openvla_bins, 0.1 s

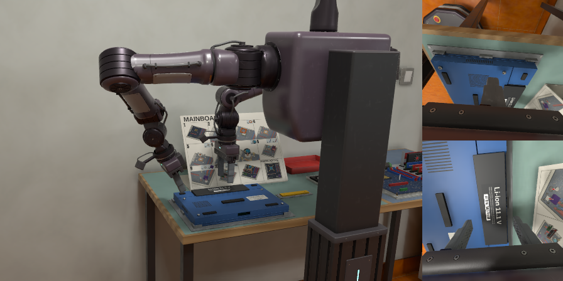R 51 127 1516, -2 97 24, -37 -23 90, 74. L -96 157 1396, 37 85 37, -36 -23 90, 0. Base. Camera 570, 2 -97 -24

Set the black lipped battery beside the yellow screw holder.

128 128 128 128 128 128 172 128 128 128 128 128 128 1 128 128 128
